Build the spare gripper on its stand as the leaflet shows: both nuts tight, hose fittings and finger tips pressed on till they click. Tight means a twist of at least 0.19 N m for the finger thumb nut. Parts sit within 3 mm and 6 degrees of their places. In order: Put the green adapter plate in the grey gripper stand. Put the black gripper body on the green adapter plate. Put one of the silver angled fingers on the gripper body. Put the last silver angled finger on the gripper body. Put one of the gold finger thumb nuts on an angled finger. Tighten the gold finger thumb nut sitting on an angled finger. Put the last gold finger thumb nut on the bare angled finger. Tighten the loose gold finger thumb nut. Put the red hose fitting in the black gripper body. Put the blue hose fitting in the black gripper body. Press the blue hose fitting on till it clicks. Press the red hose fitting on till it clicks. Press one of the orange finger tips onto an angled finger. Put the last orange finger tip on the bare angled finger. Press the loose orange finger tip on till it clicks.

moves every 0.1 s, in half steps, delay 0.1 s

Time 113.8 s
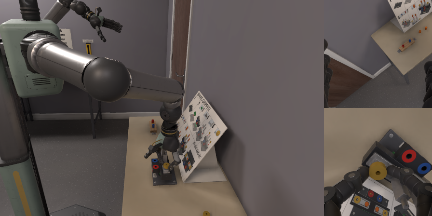C524 R509636424498600504427496568023t500479644i523590639m500519646r477595636e470534368 L428530592580556479453538421126t500576645i523426647m500426647r477426647e311535609

R497498499500418500500t500498500m500502501e509494509
R499498498500394500500t500498500
R499498498499388498500i500502499m500502500r500501499
R497500499499390498500i500506496r500503497e512492514 Le501500502
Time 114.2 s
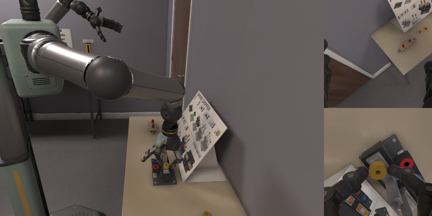C524 R510636423496600502405495529026t500477644i523592638m500521646r477596635e472533369 L428530592580556479453538421126t500576645i523426647m500426647r477426647e311535609

R497500499499396498500t500499500i500508494r500505496
R497498499500436500500i500506495m500501500r500505496
R497498499498476501500i500504496
Ri500504496r500501499
